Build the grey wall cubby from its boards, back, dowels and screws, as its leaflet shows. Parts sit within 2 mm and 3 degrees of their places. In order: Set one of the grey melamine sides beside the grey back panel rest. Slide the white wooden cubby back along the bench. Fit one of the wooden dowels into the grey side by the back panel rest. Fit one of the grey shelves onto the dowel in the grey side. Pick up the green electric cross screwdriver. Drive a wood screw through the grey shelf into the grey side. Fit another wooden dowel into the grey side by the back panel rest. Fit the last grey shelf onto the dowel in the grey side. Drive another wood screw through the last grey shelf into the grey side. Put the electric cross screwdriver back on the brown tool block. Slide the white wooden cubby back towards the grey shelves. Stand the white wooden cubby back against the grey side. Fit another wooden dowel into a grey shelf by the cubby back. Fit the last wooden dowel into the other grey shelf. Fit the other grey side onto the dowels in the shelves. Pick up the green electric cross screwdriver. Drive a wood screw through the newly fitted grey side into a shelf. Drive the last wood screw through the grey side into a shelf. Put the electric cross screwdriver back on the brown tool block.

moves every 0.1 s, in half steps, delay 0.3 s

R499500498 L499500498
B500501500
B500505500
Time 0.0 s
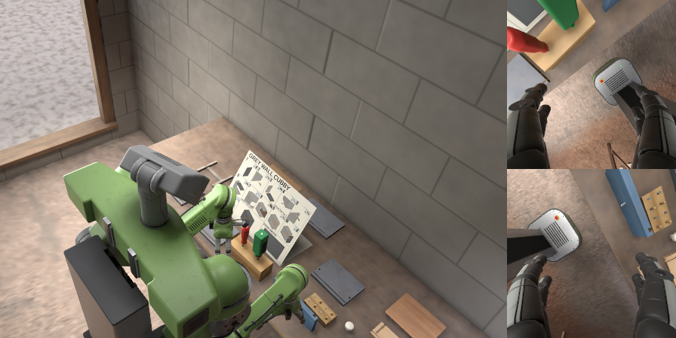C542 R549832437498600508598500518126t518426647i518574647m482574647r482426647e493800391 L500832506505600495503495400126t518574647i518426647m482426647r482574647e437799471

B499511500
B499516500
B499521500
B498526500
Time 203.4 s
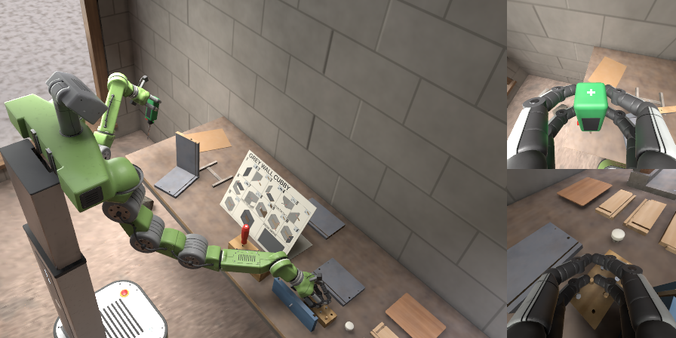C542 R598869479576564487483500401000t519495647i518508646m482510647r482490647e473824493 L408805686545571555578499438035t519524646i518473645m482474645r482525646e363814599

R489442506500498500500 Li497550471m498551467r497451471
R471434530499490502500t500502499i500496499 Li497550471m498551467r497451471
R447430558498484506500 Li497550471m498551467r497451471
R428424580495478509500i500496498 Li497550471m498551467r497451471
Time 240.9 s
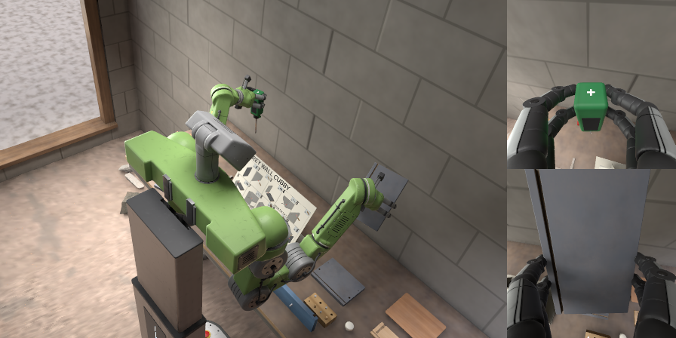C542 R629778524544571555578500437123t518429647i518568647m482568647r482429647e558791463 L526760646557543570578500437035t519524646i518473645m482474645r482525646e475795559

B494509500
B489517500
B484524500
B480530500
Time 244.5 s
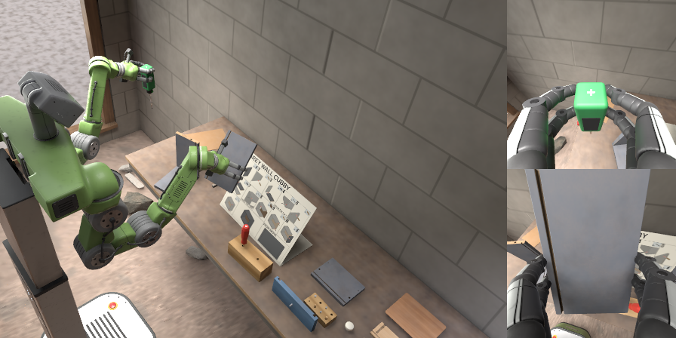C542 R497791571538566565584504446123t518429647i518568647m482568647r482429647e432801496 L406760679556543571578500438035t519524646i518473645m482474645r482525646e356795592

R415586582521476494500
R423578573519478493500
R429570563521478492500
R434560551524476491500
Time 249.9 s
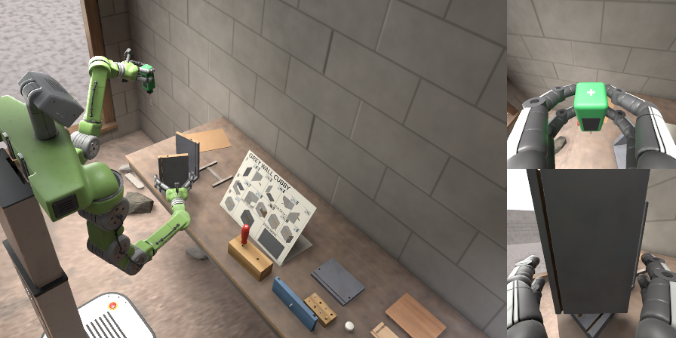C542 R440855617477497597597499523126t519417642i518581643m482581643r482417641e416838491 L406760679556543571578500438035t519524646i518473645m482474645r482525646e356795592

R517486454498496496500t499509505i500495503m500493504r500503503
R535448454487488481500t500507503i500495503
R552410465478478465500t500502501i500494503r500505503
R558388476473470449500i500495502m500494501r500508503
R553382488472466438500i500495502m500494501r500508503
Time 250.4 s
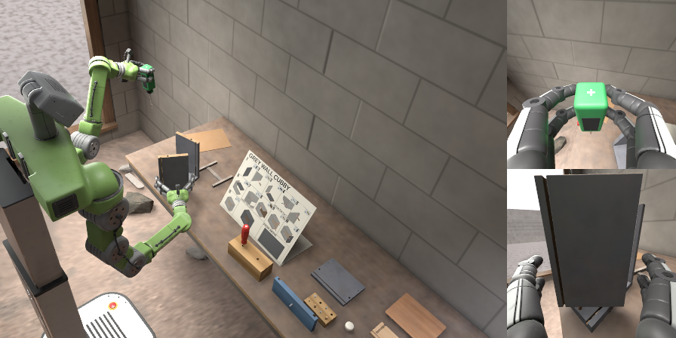C542 R442854612476498597597498524126t518423645i518580643m482579644r482418642e415838488 L406760679556543571578500438035t519524646i518473645m482474645r482525646e356795592

R534394495477466435500t500501501i500496501
R507414501483470434500t500503501i500494501m500495500r500504501
R476436506489472437500t500504500i500495500m500495500r500506500
R457456510490474438500t500504500i500496500m500496500r500505500
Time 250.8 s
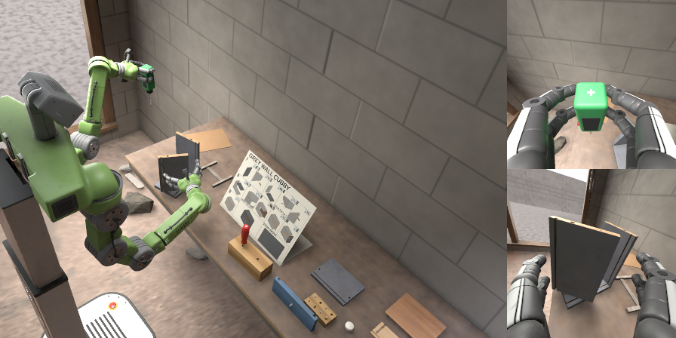C542 R452833607461525589585472545126t518425646i518574646m482571647r482425646e425832496 L406760679556543571578500438035t519524646i518473645m482474645r482525646e356795592

R441476515486476440500t500504500i500496500m500496500r500505500
R433488521481476440500t500504500i500496500m500496500r500505500
R435496525468472443500t500504500i500496500m500496500r500505500
R442498526454470446500t500504500i500496500m500496500r500504500
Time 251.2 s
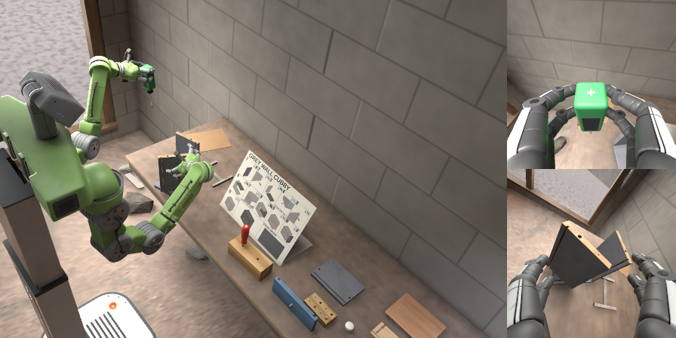C542 R449821608463552577552444564122t518429647i518568647m482566647r482432647e431824506 L406760679556543571578500438035t519524646i518473645m482474645r482525646e356795592

R458492527440468450500t500504500i500496500m500496500r500504500
R473488524432466453500t500504500i500496500m500496500r500504500
R490498518434468463500t500504500i500496500m500496500r500505500
R502520510440474471500t500504500i500496500m500496500r500505500 L500496494
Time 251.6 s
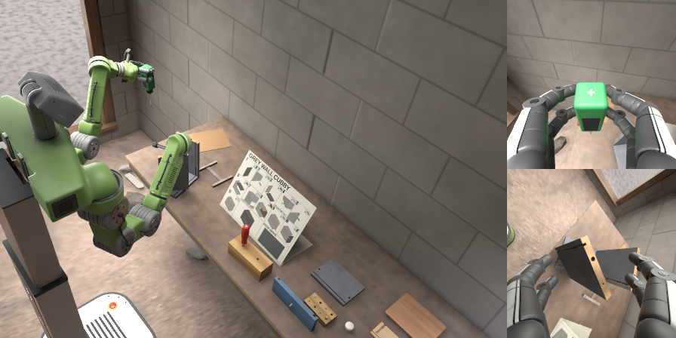C542 R436820613478581554512447584112t518435647i518563647m482561647r482438647e426814521 L406760679556543571578500438035t519524646i518473645m482474645r482525646e356795592

R504552501462484483500t500504500i500496500m500496500r500505500
R502582494t500504500i500496500m500496500r500505500
R501596490498500499500t500503500i500496500m500496500r500505500
R502592491t500504500i500496500m500496500r500505500
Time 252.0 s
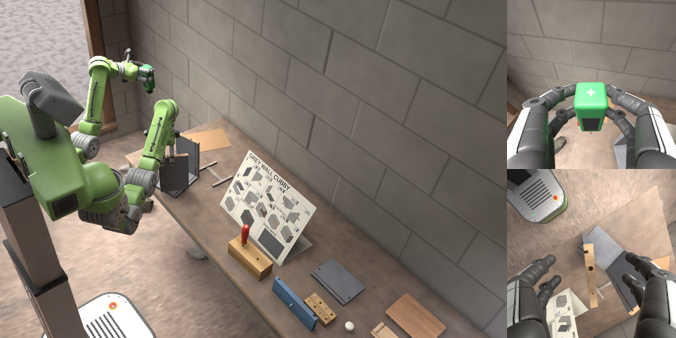C542 R433822617497600506480494598102t518440647i518558647m482556647r482443647e421789543 L405760679556543571578500438035t519524646i518473645m482474645r482525646e356795591

R500572494t500504500i500496500m500495500r500505500
R500548497t500504500i500496500m500495500r500505500
R500532497t500504500i500496500m500495500r500505500
R498524496t500504500i500496500m500495500r500505500
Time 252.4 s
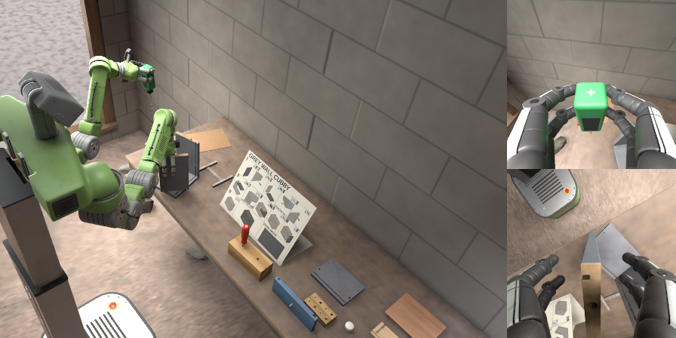C542 R434840617500600499478501597093t518444647i518553647m482552647r482449647e420798544 L406760679556543571578500438035t519524646i518473645m482474645r482525646e356795591

R498528493t500504500i500496500m500495500r500505500
R499532492499500502500t500504500i500496500m500495500r500505500
R501530493t500504500i500496500m500495500r500505500
Rt500504500i500495500m500495500r500505500
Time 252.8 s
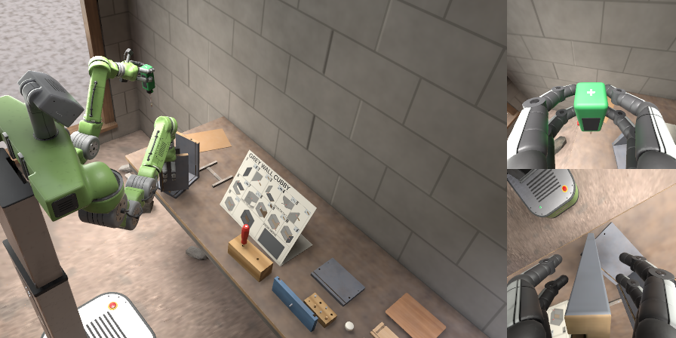C542 R434847617500600500478500597083t518450647i518549647m482546647r482455647e420802543 L405760679556543571578500438035t519524646i518473645m482474645r482525646e356795591

Rt500503500i500495500m500495500r500505500
Rt500504500i500495500m500495500r500505500
Rt500505500i500495500m500495500r500505500
Rt500505500i500495500m500495500r500505500
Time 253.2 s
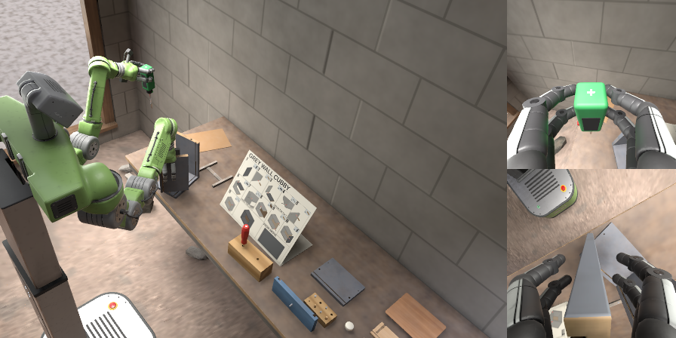C542 R434849618500600501478499597074t518454647i518544647m482540647r482460647e420802543 L405760679556543571578500438035t519524646i518473645m482474645r482525646e356795592

Rt500505500i500495500m500495500r500505500
Rt500505500i500495500m500495500r500505500
Rt500505500i500495500m500495500r500505500
Rt500505500i500495500m500495500r500505500
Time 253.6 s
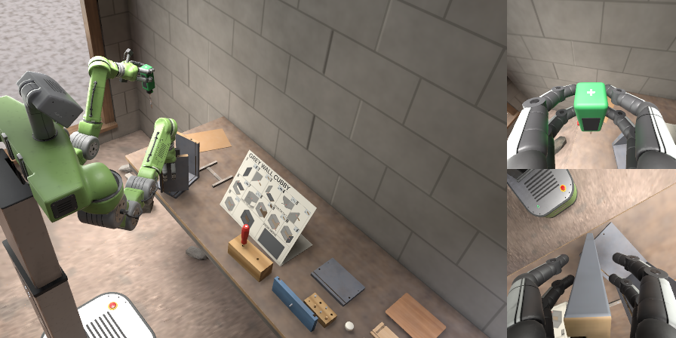C542 R434849618500600501478499597063t518460647i518539647m482535647r482466647e420803543 L405760679556543571578500438035t519524646i518473645m482474645r482525646e356795592

Rt500505500i500495500m500495500r500505500
Rt500505500i500495500m500495500r500505500
Rt500505500i500494500m500495500r500505500
Rt500505500i500494500m500495500r500505500
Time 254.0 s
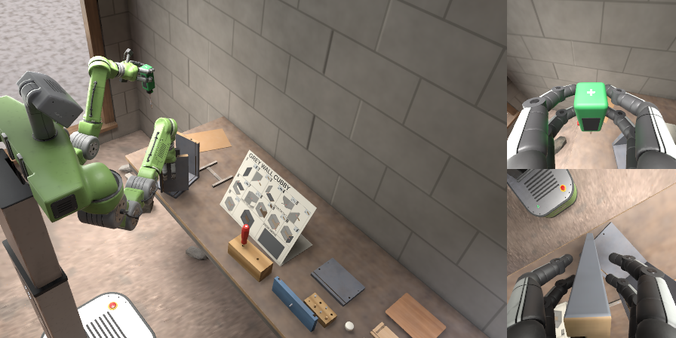C542 R434849618500600501478499597051t518466647i518533647m482529647r482471647e420803543 L405760679556542571578500438035t519524646i518473645m482474645r482525646e356795592

Rt500506500i500494500m500495500r500505500
Rt500506500i500494500m500495500r500505500
R499526492496486502500t500506500i500494500m500495500r500505500
R499526492496458502500t500506500i500494500m500495500r500505500
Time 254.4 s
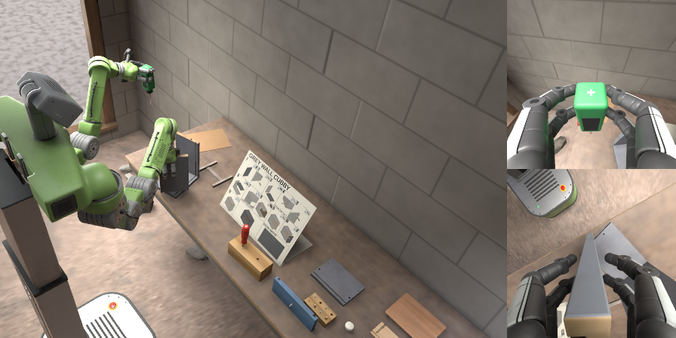C542 R434849618500600501478499597039t518472647i518527647m482523647r482477647e420803543 L405760679556542571578500438035t519524646i518473645m482474645r482525646e356795592

R499528489497432500500t500505500i500494500m500494500r500505500
R501530490497418500500t500505500i500494500m500494500r500505500
R499530492496410499500t500505500i500494500m500494500r500501500
R499532492496404499500t500505500i500494500m500494500
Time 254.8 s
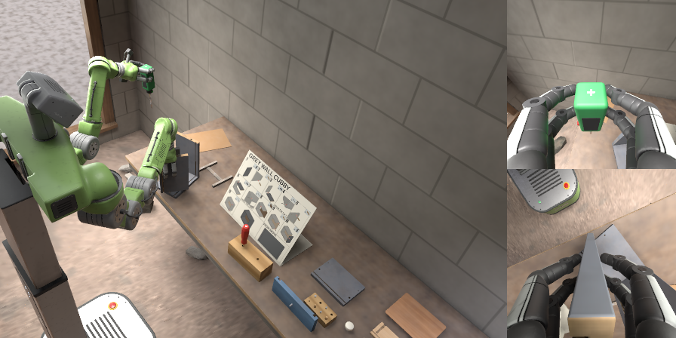C542 R434849618500600501464499593024t518479647i518520647m482518647r482483647e421803543 L405760679556542571578500438035t519524646i518473645m482474645r482525646e356795592

R498534490496400502500t500505500i500494500m500499500
R499534489496398502500t500505498i500492497m500491497r500509497
R501536490496398499500t500519490i500472484m500471484r500529485
R501538490496400499500t500531480i500456468m500456468r500544470
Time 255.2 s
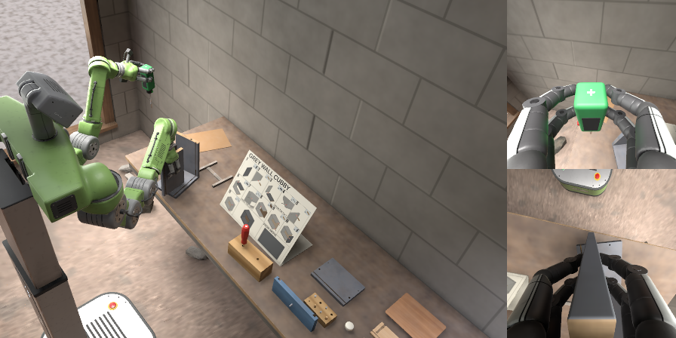C542 R434849618501600501414500552013t518485647i518514647m482513647r482484647e420804543 L405760679556542571578500438035t519524646i518473645m482474645r482525646e356795592

R501538490496402499500t500535476i500451460m500451459r500548462
R501538490497406497500
R501540490497412497500
R501540490496418499500
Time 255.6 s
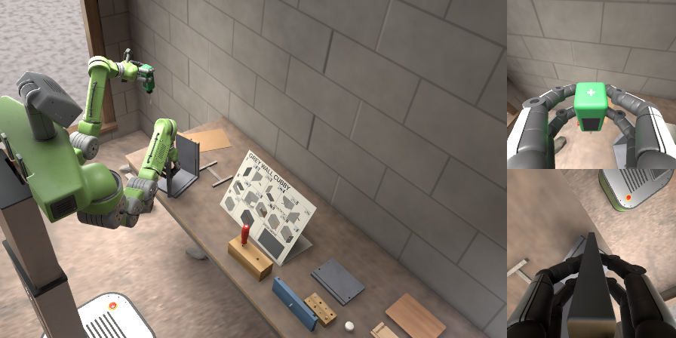C542 R434850618500600501402500479009t518488646i518513647m482512647r482487646e421805544 L405760679556542571578500438035t519524646i518473645m482474645r482525646e356795592

R501540490496438499500
R501540490497470497500
hold
R501538490498498499500
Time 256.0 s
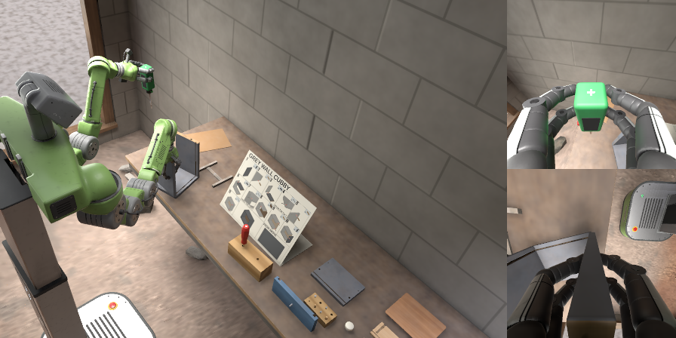C542 R434850618500600501436501423008t518489645i518513647m482512647r482488646e421806544 L405759678556542571578500438035t519524646i518473645m482474645r482525646e356795592

hold
hold
R502540491497500497500
hold
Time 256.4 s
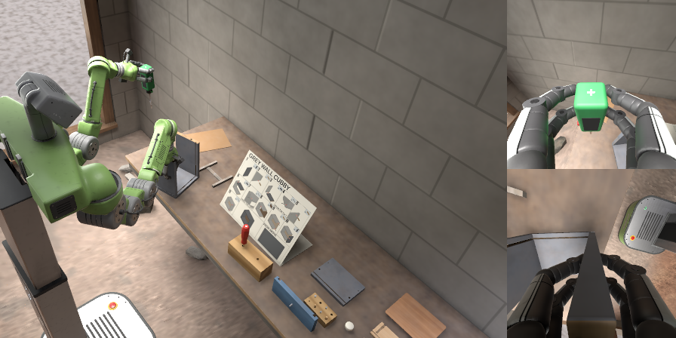C542 R433850618500600501447501415008t518489645i518513647m482512647r482488646e421806544 L405759678556542571578500438035t519524646i518473645m482474645r482525646e356795592

R501540490
hold
hold
R502544491
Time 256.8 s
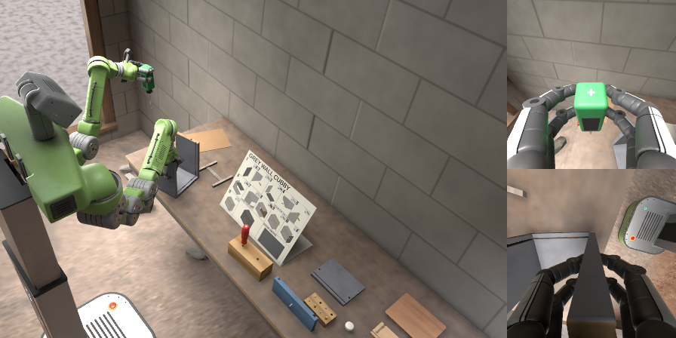C542 R433850618500600501447501415008t518489645i518513647m482512647r482488646e421806544 L405759678556542571578500438035t519524646i518473645m482474645r482525646e356795592

R501546490
R501546490
hold
hold
R501548490
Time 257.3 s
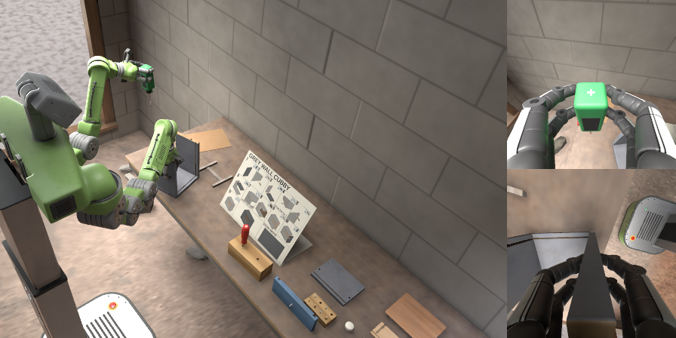C542 R434851618500600501447501415008t518489645i518513647m482512647r482488646e421806544 L405759678556542571578500438035t519524646i518473645m482474645r482525646e356795592

R501552490
hold
R501552490
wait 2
R501524490t500518490i500471484m500471484r500527485
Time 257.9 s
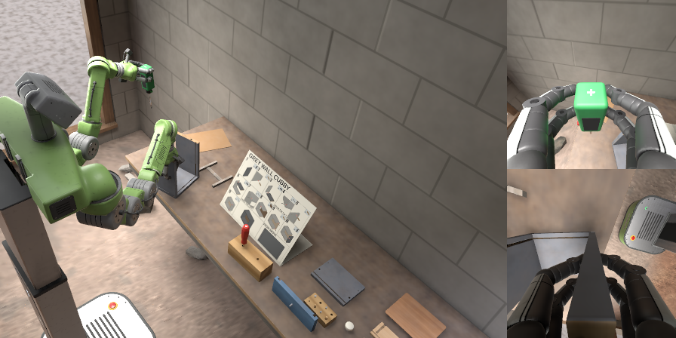C542 R434851618500600501447501415008t518489645i518513647m482512647r482488646e421806544 L405759678556542571578500438035t519524646i518473645m482474645r482525646e356795592

R501502490t500499500i500499500m500499500r500501500
R501498493i500501500m500501500r500500499
Rt500499500i500502500m500502500r500500499
Ri500501499m500501499r500499499
R499500492t500498500i500501499m500501499r500498500
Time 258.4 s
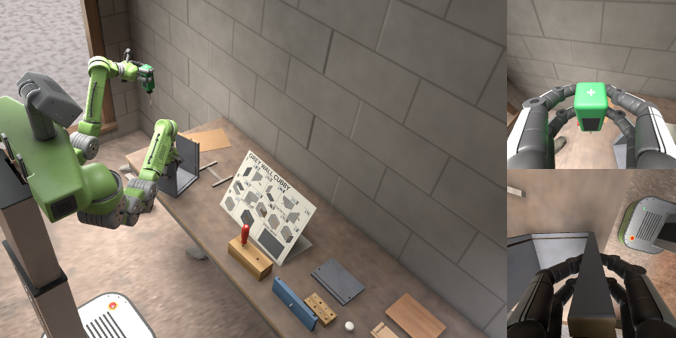C542 R434850617499600500447500415010t518488646i518513647m482512647r482487647e421806544 L405760679556543571578500438035t519524646i518473645m482474645r482525646e356795592

Rt500491500i500508499m500509499r500492500
Rt500485500i500511500m500512500r500487500
Rt500488500r500489500
Rt500495500r500494500
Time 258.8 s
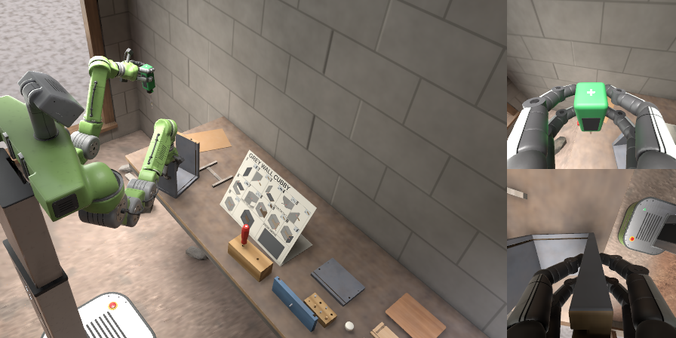C542 R434850617500600500447500415014t518485646i518516647m482515647r482484646e420807543 L406759679556542571578500438035t519524646i518473645m482474645r482525646e356795592

hold
R500484494
R500454494e501486508
R500430497
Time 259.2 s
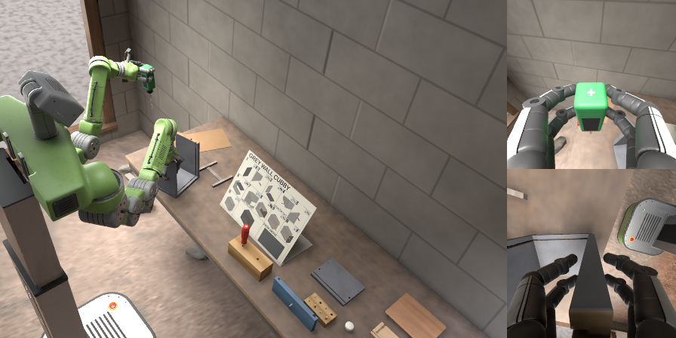C542 R434850617501600500447500415038t518472646i518526647m482526647r482473646e420807543 L406760679556543571578500438035t519524646i518473645m482474645r482525646e356795592

R500418497
R498414496
R500410494
R506416487503510508500
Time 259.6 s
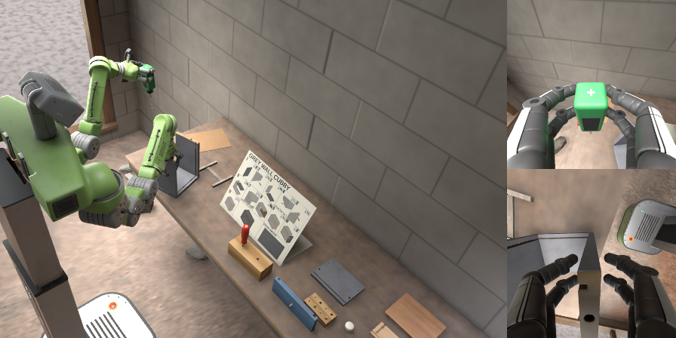C542 R434842617501600500447501415038t518473646i518527647m482527647r482473646e420804545 L406760679556543571578500438035t519524646i518473645m482474645r482525646e356795592

R522430472513528522500
R540448458521546534500
R553464446524560545500
R561472439522568551500
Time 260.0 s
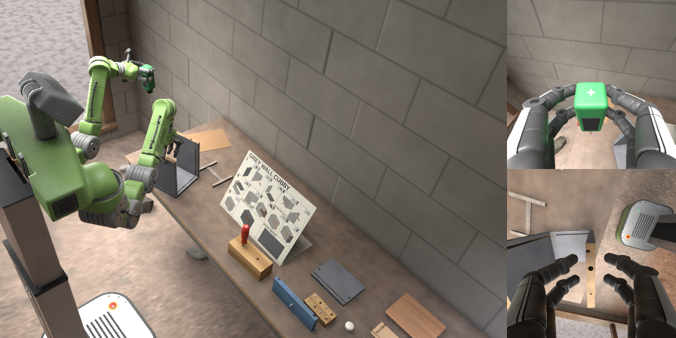C542 R434823616499600501445500417038t518473646i518527647m482527647r482473646e421789545 L405760679556543571578500438035t519524646i518473645m482474645r482525646e356795592

R565474435519574554500
R567472433515576556500
R571470432514578557500
R575468430510580559500
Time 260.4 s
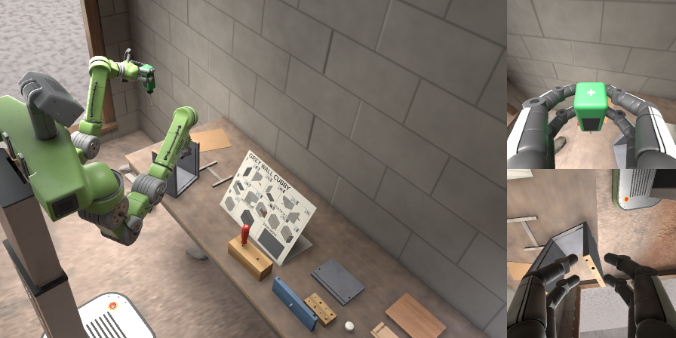C542 R444814607474594524416490446038t518473646i518527647m482527647r482473646e432790529 L406760679556543571578500438035t519524646i518473645m482474645r482525646e356795592

R579466425507580559500
R583464424505580561500e508522430 Le502498501
R584462425505580561500
R584460425507578559500
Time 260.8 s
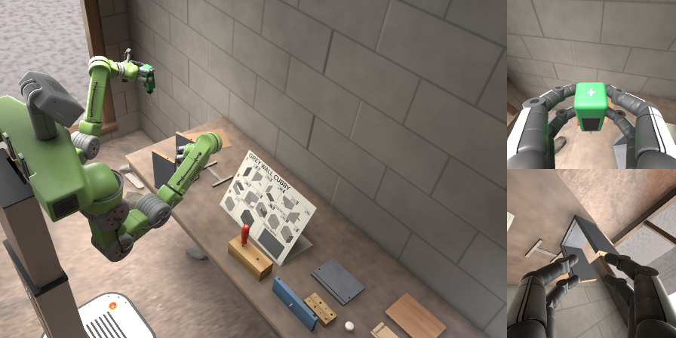C542 R459807594461575553410456497038t518473646i518527647m482527647r482473646e438796510 L406760679556543571578500438035t519524646i518473645m482474645r482525646e356795592

R584458425510576559500
R582458428510574559500
R580458430514572557500
R578458433518568556500
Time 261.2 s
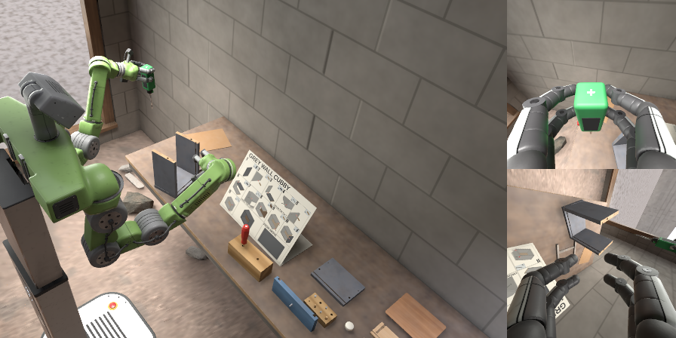C542 R478798578471557577451422539038t518473646i518527647m482527647r482473646e438799495 L406760679556543571578500438035t519524646i518473645m482474645r482525646e356795592

R576458434519566554500
R574460437522562554500
R570460439526558552500
R567460442529556549500
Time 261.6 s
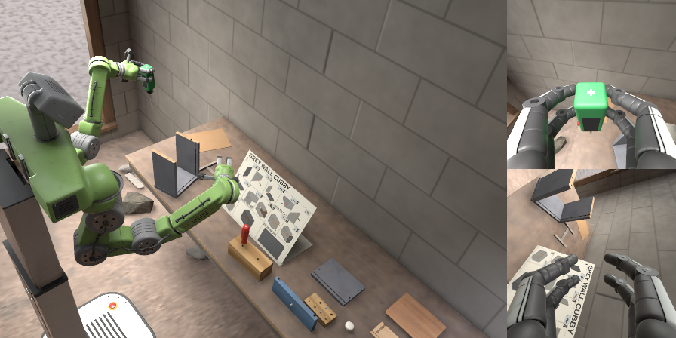C542 R497788564496540591513410541038t518473646i518527647m482527647r482473646e434799486 L406760679556543571578500438035t519524646i518473645m482474645r482525646e356795592

R563462446529552546500
R559464448529550546500
R555464450529548546500
R551466454527546542500
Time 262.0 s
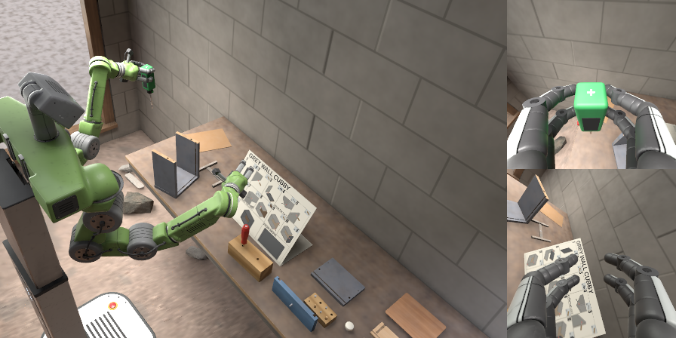C542 R514779551524528593560420508038t518473646i518527647m482527647r482473646e433801482 L406760679556543571578500438035t519524646i518473645m482474645r482525646e356795592

R547468456525544541500
R543468458523542541500
R539470462520544538500
R533472465515544537500
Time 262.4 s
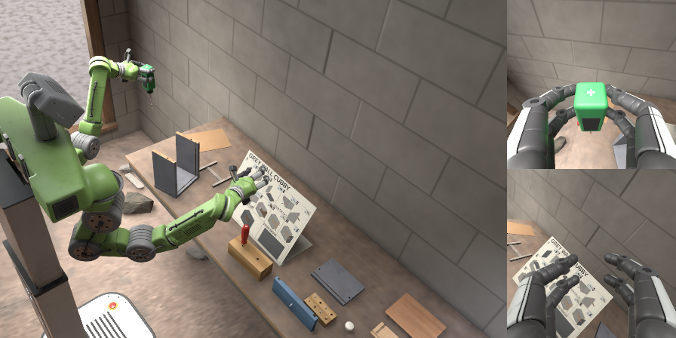C542 R527771540547522585580448469038t518473646i518527647m482527647r482473646e433800480 L406760679556543571578500438035t519524646i518473645m482474645r482525646e356795592

R529474467512544537500
R524474470509546535500
R521478473506548532500
R514482481503538524500
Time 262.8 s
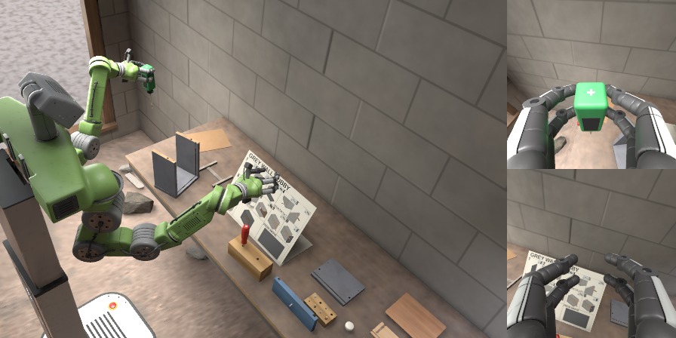C542 R536765531565527571576479438038t518473646i518527647m482527647r482473646e437798481 L406760679556543571578500438035t519524646i518473645m482474645r482525646e356795592

R506490490499520513500
hold
hold
hold
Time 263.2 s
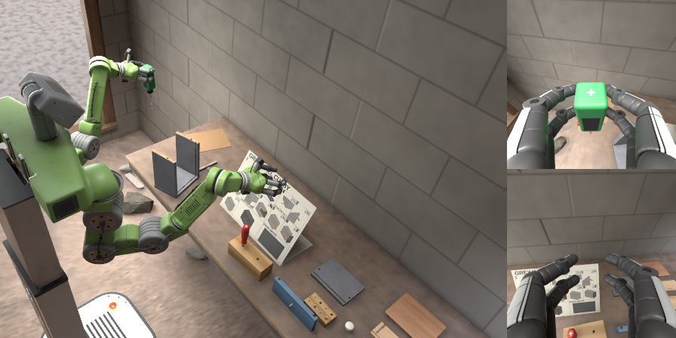C542 R542761525577540550555500416038t518473646i518527647m482527647r482473646e443793484 L406760679556543571578500438035t519524646i518473645m482474645r482525646e356795592

hold
hold
R497500500
hold
hold
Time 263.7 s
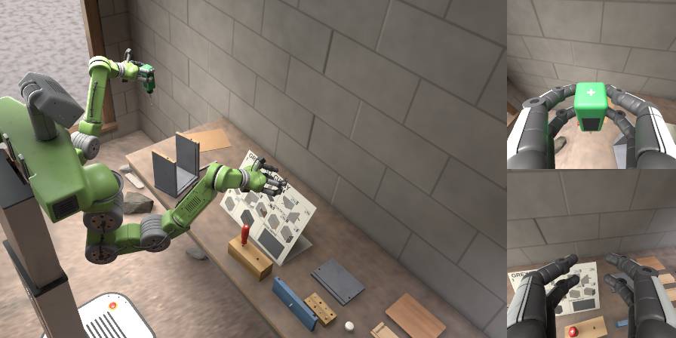C542 R542761525577542548552500415038t518473646i518527647m482527647r482473646e444792485 L406760679556543571578500438035t519524646i518473645m482474645r482525646e356795592

hold
B500498500
B500491500
B500481500
B499472500
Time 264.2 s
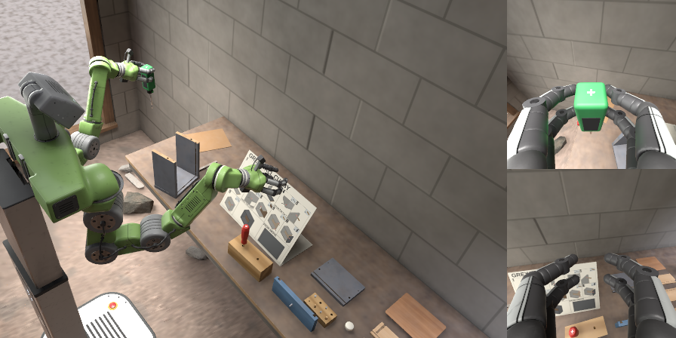C542 R542761525577542548553500415038t518473646i518527647m482527647r482473646e443792485 L406760679556543571578500438035t519524646i518473645m482474645r482525646e356795592

B499463500
B499455500
B499449500
B499444499
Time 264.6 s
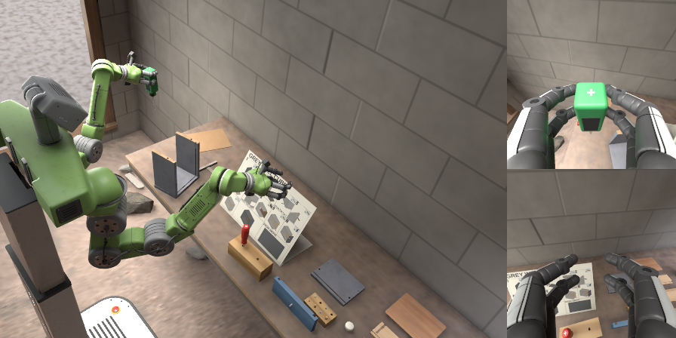C542 R547760519577542547552499415038t518473646i518527647m482527647r482473646e448792479 L411760673556543571578499438035t519524646i518473645m482474645r482525646e361795586

B499440499
B499438500
B499438500
B499438500
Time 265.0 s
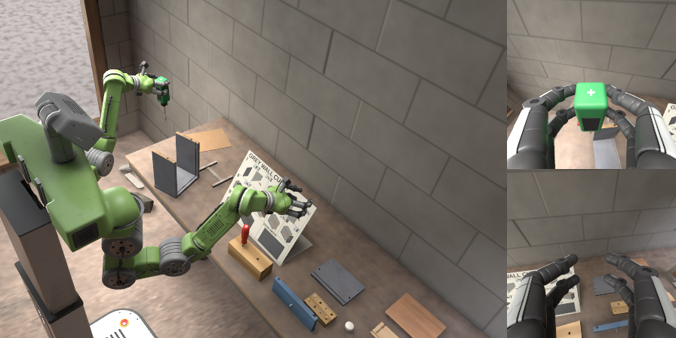C542 R563761500577542547552500415038t518473646i518527647m482527647r482473646e462792463 L427760654557543571578500438035t519524646i518473645m482474645r482525646e375795569

B498441500
B498445500
B499451500
Lt499463481i501550470m501551466r501451470 B500457500
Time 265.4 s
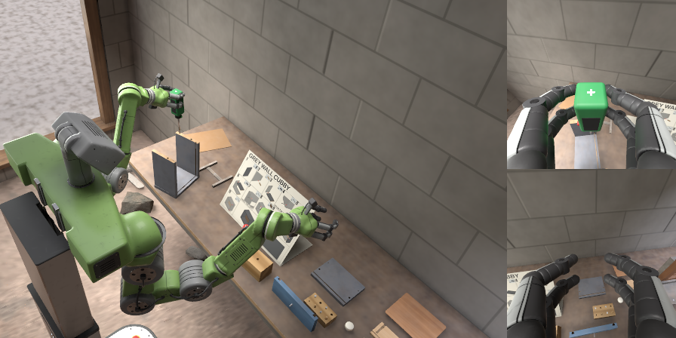C542 R581761480577542548552500415038t518473646i518527647m482527647r482473646e480792442 L445760633556543571578500438035t519524646i518473645m482474645r482525646e393795549

B499465500
B499474500
B500484500
B500493500
